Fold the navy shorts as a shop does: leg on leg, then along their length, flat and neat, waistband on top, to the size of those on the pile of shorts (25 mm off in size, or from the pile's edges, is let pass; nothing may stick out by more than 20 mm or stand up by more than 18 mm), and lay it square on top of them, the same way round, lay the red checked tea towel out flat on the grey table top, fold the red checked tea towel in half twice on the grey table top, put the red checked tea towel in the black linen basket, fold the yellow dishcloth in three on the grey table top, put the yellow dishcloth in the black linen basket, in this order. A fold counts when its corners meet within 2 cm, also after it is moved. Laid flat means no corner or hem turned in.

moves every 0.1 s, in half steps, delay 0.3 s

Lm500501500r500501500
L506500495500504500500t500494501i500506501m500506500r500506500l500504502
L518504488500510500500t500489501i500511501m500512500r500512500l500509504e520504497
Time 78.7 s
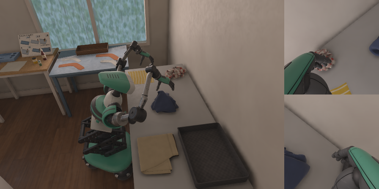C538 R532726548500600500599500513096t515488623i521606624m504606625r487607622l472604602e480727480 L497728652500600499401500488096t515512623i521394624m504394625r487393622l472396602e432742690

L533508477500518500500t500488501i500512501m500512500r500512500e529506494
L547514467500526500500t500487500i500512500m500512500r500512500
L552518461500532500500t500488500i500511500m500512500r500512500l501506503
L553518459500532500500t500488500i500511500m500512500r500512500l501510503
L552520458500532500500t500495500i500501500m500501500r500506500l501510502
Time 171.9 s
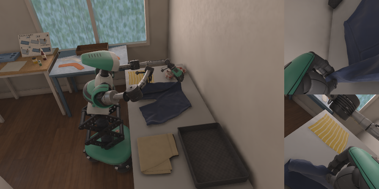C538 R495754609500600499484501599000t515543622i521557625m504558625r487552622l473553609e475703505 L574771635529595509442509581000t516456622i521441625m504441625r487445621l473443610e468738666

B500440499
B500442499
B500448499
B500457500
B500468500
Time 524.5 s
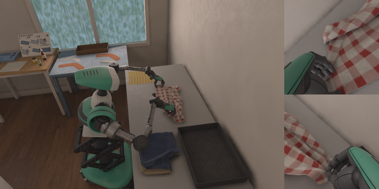C538 R540775527512599503597488523000t516548620i522559625m504556625r487552622l472555609e483756443 L527791646501600500400501491042t515482624i521425625m504425625r487424621l472422609e418735652

Lt501500500m500499500r500503500l500503500
Lt501491499i500504500m500502500r500506500l500506500
Lt502481496i500509498m500505499
L500508500500500500500t503471493i500515497m500508499
Lt502475492i500514496m500509498r500504500l501504500
L497506500i500511497m500507499r500505500l500505500
L497506500500500500500t500492498i500507499m500507500r500506500l500507500
L497506500r500505500
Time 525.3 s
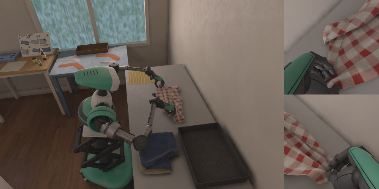C538 R540775527512599503597488523000t516548620i522559625m504556625r487552622l472555609e483756443 L527791645502600500400502491017t516464621i521434624m504430624r487430621l472428609e418735652

L497508500500498500500t501492497i499508498m500505500r500505500l500505500
L497510500500498500500i499509498m500505500r500505500l500505500
L497510500500500500500t501490496i499511497
L497510500500500500500t501489496i500511497m500504500r500503500
L497510500500500500500t501488495i500512496m500504499r500503500l501502500
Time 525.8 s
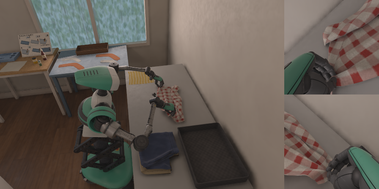C538 R540775527512599503597488523000t516548620i522559625m504556625r487552622l472555609e483756443 L527792645503600501401503490000t517453618i521441623m504440623r487438621l472436609e417735653

Lt501487494i500513496m500505499r500503500l500503500
Lt501487494
L497512500t501486494l500502500
L497512500i499514495m500504498r500501500
L497510500499500502500t501485493r500502500l500502500
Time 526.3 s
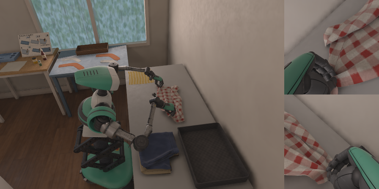C538 R540775527512599503597488523000t516548620i522559625m504556625r487552622l472555609e483756443 L527791645505600501401505491000t517454619i521441624m504443623r487444621l472441609e417735653

Lt501485493i499515495m500505499
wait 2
Lt501483492i499516494m501504498r500501500l501501500
Lm501505498
Lr500501500
Lr500501500l500501500
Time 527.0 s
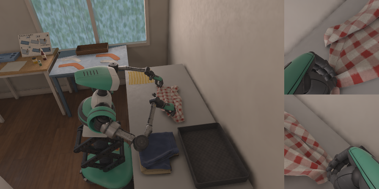C538 R540775527512599503597488523000t516548620i522559625m504556625r487552622l472555609e483756443 L527791645505600500401505491000t517454620i521442625m504445624r487446621l472444609e416735653

hold
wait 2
R503496500 L497500500502500501500
R506490499 L497488500
R510484497501500498500 L500468500500500497500i500517494
R511480495501500496500 L502450497499502494500t502482492r500501500
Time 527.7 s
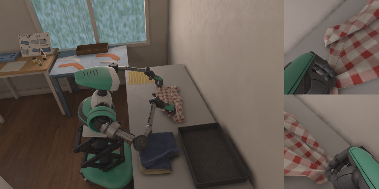C538 R540775527512599503597488523000t516548620i522559625m504556625r487552622l472555609e483756443 L527791645505600500401505491000t517453620i520441625m504445624r487448621l473446609e416735653

R513478492501500496500 L505444496502502494500l500501500
R515478493 L508446496502502494500t501482491i500518493m500506497
R516478492501500498500 L511448495500502493500t501481490r500501500l500501500
R516476492 L513448495500502493500l500501500
R517478490501500496500 L517448493500502493500
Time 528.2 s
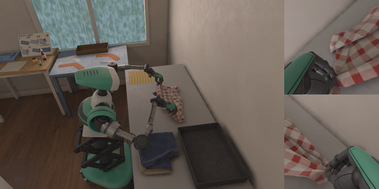C538 R544770526514599503596486523000t516548620i522559625m504556625r487552622l472555609e484754443 L528780645509600501401509492000t517453621i521441626m504445624r487448621l472446609e415734653

R517478490 L517452493500502493500m501505498
R514482490 L516462494500502493500
R509486494501500498500 L513472495
R504492498 L507486497500502497500
hold
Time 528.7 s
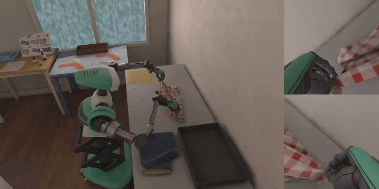C538 R548765524516599504596483523000t516548620i522559625m504556625r487552622l472555609e484752443 L532768644515599501401515494000t518453621i522441626m504447624r487449621l472447609e417732653

hold
hold
hold
hold
L500498500
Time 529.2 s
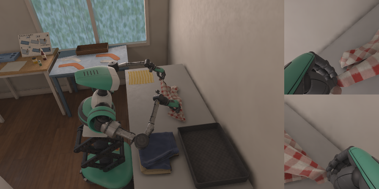C538 R549764523517598504596483523000t516548620i522559625m504556625r487552622l472555609e485752443 L533765643517599501402517495000t518453621i522441626m504447624r487449621l472447609e418732653

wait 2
R504488498501500498500 L504486498501500498500
R507474497501500496500 L508472499501500496500
R511456498502500494500 L512454496500502493500
R514444498500500493500e509472504 L515442496500502493500
R517438497501500491500 L518434495500502493500
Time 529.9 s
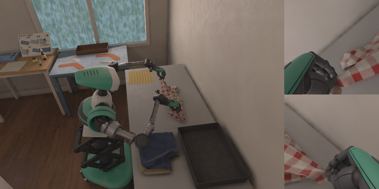C538 R550761523518598504596481523000t516548620i522559625m504556625r487552622l472555609e485751443 L534762643518598501402518495000t518453621i522441626m504447624r487449621l472447609e418732652

R517438497501500491500 L520434497500502490500
R518438495503500492500 L521434495500502490500e518484495
R515438496501500491500t502517491 L518436495501502491500
R515438496501500491500 L518434495501502491500
R515436496502500490500 L517434497500502490500
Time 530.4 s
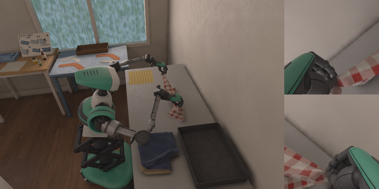C538 R554746523525597506594474522000t516548620i522559625m504556625r487552622l472555609e487744445 L539746642526597501403526497000t518453621i522441626m504447624r487449621l472447609e423729651

R518436495502500490500 L517434497500502490500
R518436495502500490500 L518436495500502490500
R517436497502500490500e504468508 L520436497501502488500
R518436495502500490500 L520436497501502488500
R515434496502500490500i498484494 L518434495501502488500
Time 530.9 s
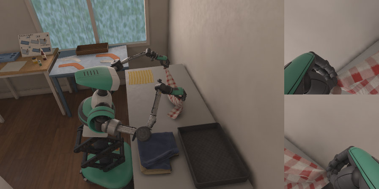C538 R559731522532594508592467522000t516548620i522559625m504556625r487552622l472555609e489739447 L544730641533594501406533498000t518453621i522441626m504447624r487449621l472447609e427727650

R515436496502500490500 L515436496500502490500
R514434498502500490500 L513434499500502490500
R511432498502502490500 L512434501500502490500
R508432499501502491500t503518491 L510434500501500491500e518470488
R507434500500500493500 L510432500500500493500e520468482
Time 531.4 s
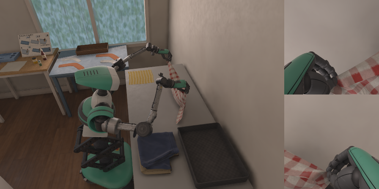C538 R564714521540591510588458521000t516548620i521559625m504556625r487552622l472555609e490731450 L549713640542591500409542500000t518453621i522441626m504447624r487449621l472447609e433723647

R507432500502500494500 L507430500500500493500
R506432499503500492500i499483493l501499500 L507434500500500493500
R504448498502500494500 L504448501
R503462500501500496500 L503460500501498496500
R503480500m501493497 L500478500
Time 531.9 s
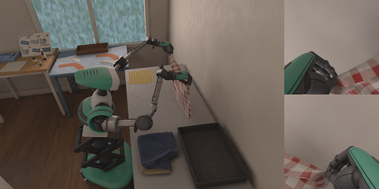C538 R567696521546588511586453520000t516548621i521559626m504556625r487552622l472555609e491722456 L552695641548588500412548501000t518453621i522441626m504447624r487449621l472447609e439716643

R499492502 L500492500
hold
hold
hold
hold
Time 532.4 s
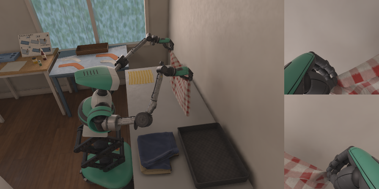C538 R568689521548587511584450520000t515548621i520559625m504556625r487552622l473554609e490717458 L553689641550587500413550501000t518453621i522441626m504447624r487449621l472447609e442712640

hold
hold
R500500497 L498500499
R501500496 L500500497 B500502500
R500498493 L500498493 B500503500
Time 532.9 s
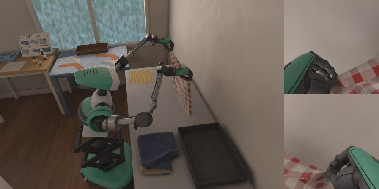C538 R568689521548587511584450520000t515548621i520559625m504556625r487552622l473554609e490717458 L553689641550587500413550501000t518453621i522441626m504447624r487449621l472447609e442712640

R500498490 L500498490 B500505500
R499498487 L499498487 B500506500
R502500484 L502500484 B500508500
R501498481 L501500481 B500509500
R502498480 L502500480 B500511500
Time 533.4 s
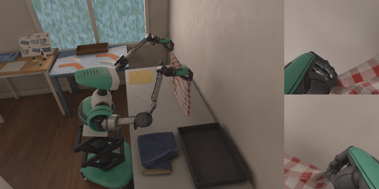C538 R568689521548587511584450520000t515548621i520559625m504556625r487552622l473554609e490717459 L553689640550587500413550501000t518453621i522441626m504447624r487449621l472447609e442712641

R501498478e495502482 L502498477 B500512500
R501500474e495500477 L501498474 B500513500
R504498471 L502498472 B500514500
R504498471 L503498468e500494497 B500515500
R502498470 L503498468 B500516500
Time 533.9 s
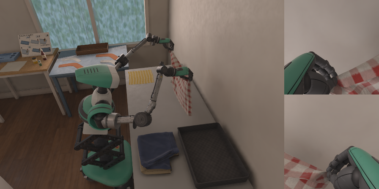C538 R568689521548587511584450520000t515548621i520559625m504556625r487552622l473554609e489718460 L553689640550587500413550501000t518453621i522441626m504447624r487449621l472447609e442712646

R500498468 L502498470 B500516500
R503500465 L503502468 B500516500
R504498466 L504500466 B500517500
R505500465 L503500465 B500517500
R503498468 L501498467 B500517499
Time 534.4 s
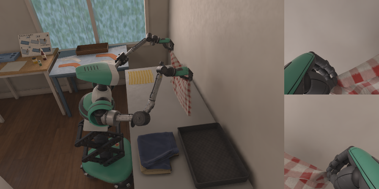C538 R567689521548587511584450520000t515548621i520559625m504556625r487552622l473554609e486719463 L553689640550587500413550501000t518453621i522441626m504447624r487449621l472447609e442711653

R501498467 L503498468 B500517500
R503498465 L503498465500502500500 B500516500
R503500468 L503500468 B500515500
R502498470 L504498471 B500515500
R504498471 L504498471 B500515500
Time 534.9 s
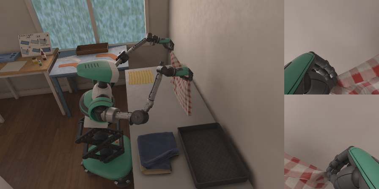C538 R568689521548587511585450520000t515548621i520559625m504556625r487552622l473554609e484720467 L553689640550587500413550501000t518453621i522441626m504447624r487449621l472447609e443711660

R503498475 L501498474 B500513500
R502500477 L502500477 B500512500
R502500477 L502498477 B500511500
R501500478 L501498478e501492496 B500510500
R500498483 L500498483 B500508500
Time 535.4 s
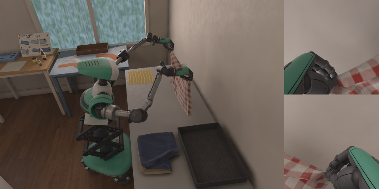C538 R568689521548587511584450520000t515548621i520559625m504556625r487552622l473554609e482721472 L553689640550587500413550501000t518453621i522441626m504447624r487449621l472447609e445710666

R500498486 L499498487 B500507500
R501498488 L500498490 B500505500
R500500493 L500500493 B500504500
R499500494 L501500496
hold
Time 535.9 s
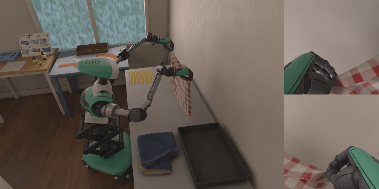C538 R568689521548587511585450520000t515548621i520559625m504556625r487552622l473554609e480722475 L553689640550587500413550501000t518453621i522441626m504447624r487449621l472447609e445709670

hold
hold
hold
hold
hold
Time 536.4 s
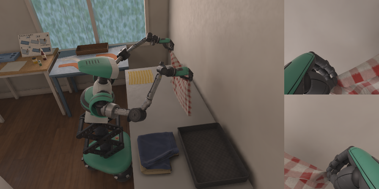C538 R568689520548587511585450520000t515548621i520559625m504556625r487552622l473554609e480722475 L553689640550587500413550501000t518453621i522441626m504447624r487449621l472447609e445709670

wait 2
R513498502 L513498502
R529498504 L529500504500498500500
R550500506 L547502506500496500500
R556504508 L553506508500496500500
R527518504500500500500 L525520503499496502500
R488534499499500502500 L487536498500496503500
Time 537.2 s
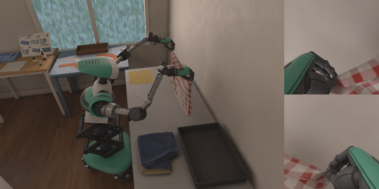C538 R572689521548587511585451520000t515548621i520559625m504556625r487552622l473554609e481720479 L557689641550587500413550500000t518453621i522441626m504447624r487449621l472447609e449708667

R460542494498502503500 L461542497500498503500
R450544494499500504500 L452544495499500504500
R452548495500500507500 L450546494500500507500e465516536
R455550495498500510500 L452550495500500510500
R453550494498500510500 L452548495499500512500
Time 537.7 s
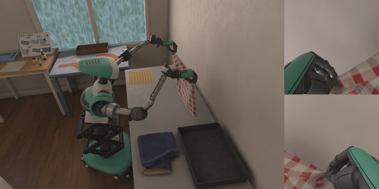C538 R574696522547588510585452520000t515548621i520559625m504556625r487552622l473554609e481724477 L559696641548588501412548498000t518453621i522441626m504447624r487449621l472447609e448711669

R450548494499500512500 L452548495499500512500
R452548495499500512500e475522465 L451546493499502509500
R453548494498498510500e474516464 L451548493499502509500
R453548494498498510500 L452548495499500512500
R453550494498500510500 L453548497499500512500
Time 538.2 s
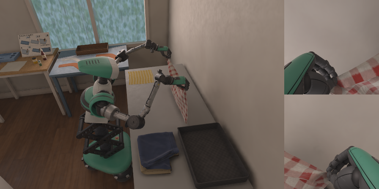C538 R561709520540591509589459520000t515548621i520559626m504556625r487552622l473554609e476733467 L546709640541591501409541498000t518453621i522441626m504447624r487449621l472447609e439716677

R455548495498500510500 L453546494499500512500
R453548497498500513500 L453548494501500513500
R452548495497500515500 L453546494500500514500
R453548494496500517500 L452548495500500517500
R455548495497500518500 L453546497500500517500
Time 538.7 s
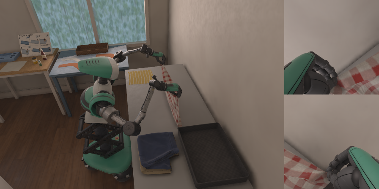C538 R548722518532594507592467522000t515548621i520559626m504556625r487552622l473554609e469738458 L533722638533595500406533498000t518453621i522441626m504447624r487449621l472447609e431721683

R455548495497500518500 L455548495500500517500e476502510
R455548495496498519500 L453548494499500519500
R455546495495498518500 L453546494499500519500
R455548495496500517500 L455548495500500517500
R455548495497500518500 L455548495500500517500
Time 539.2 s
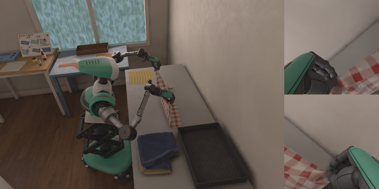C538 R535735517519598504596481522000t516548621i520559626m504556625r487552622l473554609e462741452 L520735636519598501402519498000t518453621i522441626m504447624r487449621l472447609e424723686

R453548497497500518500 L453548494499500519500
R455546495496500517500 L455544495499500519500
R463538496497500515500 L463536496501500516500
R475528497498500510500 L473526496500502510500
R487514498498500506500 L487514498
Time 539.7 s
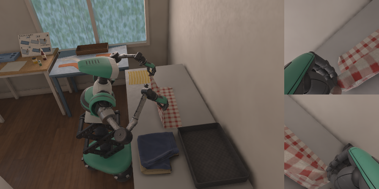C538 R522748515503600501597497523000t516548620i520559626m504556625r487552622l473554609e455742447 L507748634503600500400503497000t518453621i522441626m504447624r487449621l472447609e419726688

L494504501500500503500
hold
hold
hold
hold
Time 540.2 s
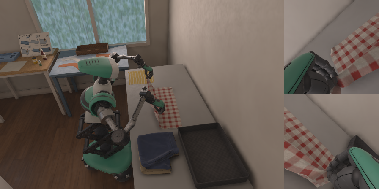C538 R516754514495600499597505523000t516548620i520559626m504556625r487552622l473554609e452742445 L500754634495600500400495498000t518453621i522441626m504447624r487449621l472447609e417727688

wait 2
R491508499499500504500 L491508499500500503500
R480520498500500507500 L481516496500500507500
R468532497498500510500 L469528495499500512500
R462538495496500512500 L460534494498500513500
R457542494497500515500 L456538496500500514500
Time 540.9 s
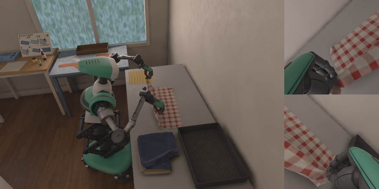C538 R515756514493600498597507523000t516548620i520559626m504556625r487552622l473554609e452742445 L499756634493600500400493498000t518453621i522441626m504447624r487449621l472447609e416727688

R457544494497500515500 L456540496500500514500
R457544494497500515500 L457542494500500514500
R459544496497500515500 L457542494500500514500
R459544496497500515500 L457542494500500517500
R459546496497500518500 L457542494500500517500
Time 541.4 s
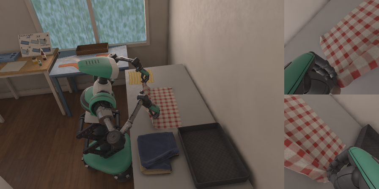C538 R504766513482598496596519523000t516548620i520559626m504556625r487552622l473554609e446741442 L488765632481598499402481498000t518453621i522441626m504447624r487449621l472447609e412729689

R459546496497500518500 L459542496500500517500
R459544496497500518500 L459544496500500517500
R459546496496500517500 L459546496500500517500
R462544495496500517500 L462544495500500517500
R469536495497500515500 L469536495500500514500
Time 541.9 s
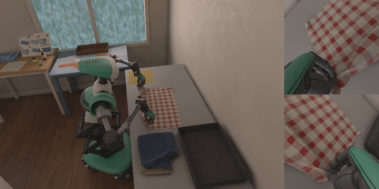C538 R491780511466594493591535522000t516548620i520559626m504556625r487552622l473554609e439738438 L476778630465594499406465498000t518453621i522441626m504447624r487449621l472447609e408731690

R477526498498500510500 L478526497500500510500
R488514499 L488514499501500506500
R496504499499500502500
hold
hold
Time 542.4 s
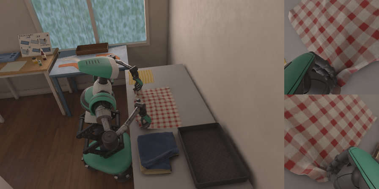C538 R483788510456589490587545520000t516548620i520559626m504556625r487552622l473554609e437738438 L468786630455589499411455498000t518453621i522441626m504447624r487449621l472447609e407732690

hold
B494500500
B485500500
B480500500
B485500500
hold
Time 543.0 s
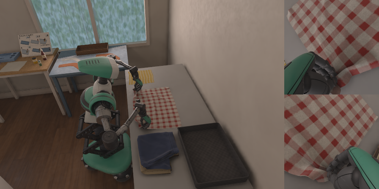C538 R481788510455589490586546520000t516548620i520559626m504556625r487552622l473554609e435738438 L466787629454589499411454498000t518453621i522441626m504447624r487449621l472447609e405733690

L507504500499500502500
hold
hold
hold
hold
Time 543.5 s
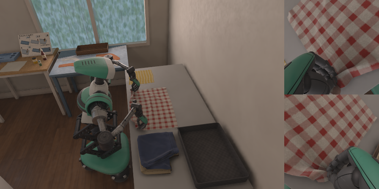C538 R477788509456589490587546520000t516549620i520559626m504556625r487552622l473554609e431738437 L462787629454589499411454498000t518453621i522441626m504447624r487449621l472447609e401732689

hold
hold
hold
hold
Lt501482491
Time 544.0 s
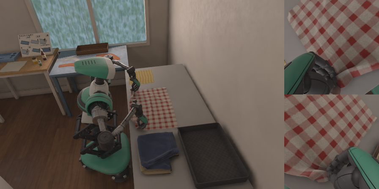C538 R477788509456589490587546520000t516549620i520559626m504556625r487552622l473554609e431738437 L462786629455589499411455498000t518453621i522441626m504447624r487449621l472447609e401732689

Rt502508496i500489496m500498498r500504500l499505500 Lt499491495i499511495m500500499r500495501l499495501
Rt500489502i501502499m500507500r500507499l498511500 Lt498509502i499498499m500490501r500487501l498488501
Rt499476504i501510500m500512500r500517500l500513500 Lt497522503i499490499m500485501r500483501l500484500
Rt499474504i500511499m500513500l499513500 Lt497525504i499488500m500484502r501489499l501486499
Ri500509500r500509500l501509500 Li500490501m500491501r500492499
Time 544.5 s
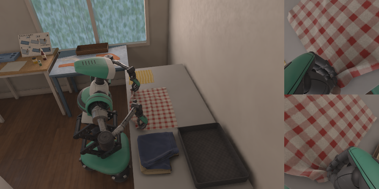C538 R477788509456589490587546520000t516548620i521560626m504558625r487556622l472558609e431738437 L462786629455589499411455498000t517453620i522440626m504445624r487444622l471442610e401732689

Rt500494500m500503500r500504500l501506500 Lt500507500i500496500l501495500
Rt500499500 Lt500501500
Ll500499500
hold
hold
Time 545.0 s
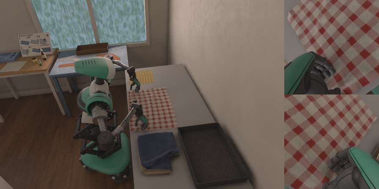C538 R477788509456589490587546520033t515523624i521570625m504570625r487571622l473573609e431738437 L462786629455589499411455498032t515477624i521429625m504430625r487430621l472427609e401732689

R498500499 L499500502
hold
hold
hold
R498500499
L497500500
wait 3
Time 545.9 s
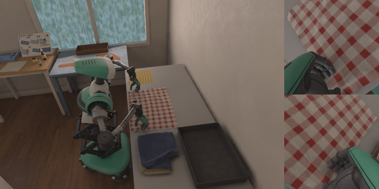C538 R476788509456589490587546520033t515523624i521570625m504570625r487571622l473573609e430738437 L462787629455589499411455498032t515477624i521429625m504430625r487430621l472427609e401732689

R502484497500498500500t500496500i500504500m500504500r500504500l500504500 L500486503500502500500t500504500i500497500m500496500r500496500l500496500
R502468497501496498500 L502468504501504498500t500503500m500497500l500497500
R505448496501494496500t500492500i500508500m500508500r500508500l500508500 L507450505501506496500t500508500i500492500m500492500r500492500l500492500
R510436497502490494500 L513440506499510492500
R518432498504484491500 L520436509498516489500r500495500
